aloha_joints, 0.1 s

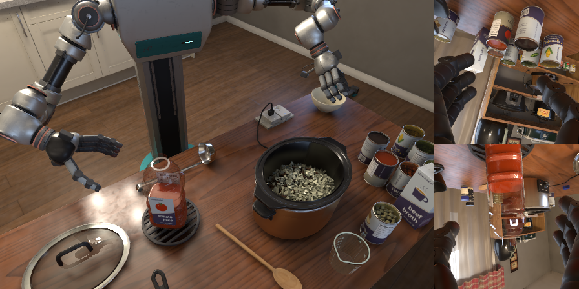R joints 19 42 5 114 87 -81 -123, 592 -332 226, 44 74 -52, -86 51 0, 118, tips 0 -69 145, 23 67 147, 0 67 146, -23 67 147. L joints 79 79 -74 117 -132 72 168, 584 468 259, 69 27 -67, -51 84 -18, 75, tips 0 47 145, 23 -45 146, 0 -46 146, -23 -46 146. Torso joints 677. Base. Camera 1215 -285 825, -67 30 -68, 40 92 1
[1.383, 1.383, -1.291, 2.047, -2.298, 1.256, 2.937, 0.59, 0.000, 0.047, 0.145, 0.023, -0.045, 0.146, 0.000, -0.046, 0.146, -0.023, -0.046, 0.146, 0.325, 0.735, 0.085, 1.995, 1.527, -1.409, -2.139, 0.93, 0.000, -0.069, 0.145, 0.023, 0.067, 0.147, 0.000, 0.067, 0.146, -0.023, 0.067, 0.147, 0.677, 0.000, 0.000, 0.000]

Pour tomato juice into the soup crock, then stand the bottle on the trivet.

done
